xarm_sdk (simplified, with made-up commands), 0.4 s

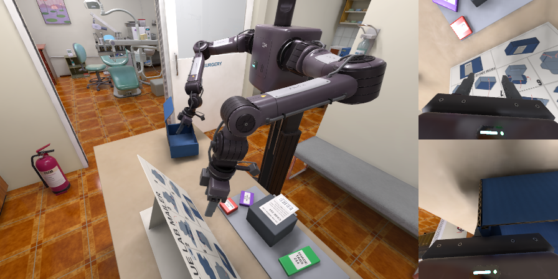R 538 -105 34, 51 0 -86, 0 100 0, 9. L 498 519 173, 21 -5 -98, 22 97 0, 63. Base. Camera 588 857 635, -20 -80 -57, -97 23 2
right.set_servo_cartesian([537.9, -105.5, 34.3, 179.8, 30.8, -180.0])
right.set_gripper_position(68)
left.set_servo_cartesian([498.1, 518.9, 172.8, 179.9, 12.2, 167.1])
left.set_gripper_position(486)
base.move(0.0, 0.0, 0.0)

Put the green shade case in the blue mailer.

right.set_servo_cartesian([536.3, -103.1, 35.7, 179.8, 30.9, -180.0])
right.set_gripper_position(3)
left.set_servo_cartesian([496.5, 521.4, 172.7, 180.0, 12.3, 167.0])
base.move(-34.7, 15.5, 11.9)
